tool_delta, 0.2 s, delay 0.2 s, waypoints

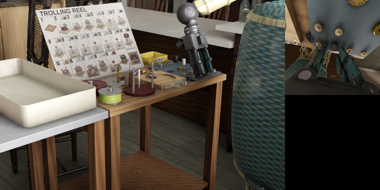R 244 437 1585, 28 90 -33, 78 -1 62, 35. Camera 473, 0 33 95, 100 -1 0

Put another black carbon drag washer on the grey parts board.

R492498481500500500505
